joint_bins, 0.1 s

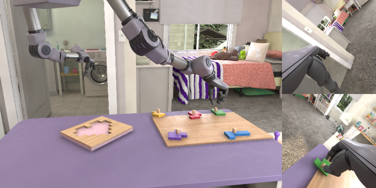R joints 11 30 54 9 -37 36, 466 -610 70, 0 0 -100, 77 -64 0, 18, tips 15 30 125, 22 64 125, 5 63 125, -11 40 67, -27 38 59. L joints 4 2 79 -28 -34 21, 549 341 127, 23 27 -94, -96 -12 -26, 96, tips 15 12 123, 26 -105 124, 5 -106 125, -16 -106 122, -40 -102 103. Torso joints 621. Base. Camera -644 -866 413, 81 52 -27, 53 -85 -1

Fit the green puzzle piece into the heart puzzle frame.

132 126 118 127 135 126 27 128 130 128 128 126 128 128 126 128 128 128 128 128 128 128 128 128 128 128 128 128 255 128 128 128 128 128 128 128 128 128 128 128 128 128 128 128 128 128 128 128
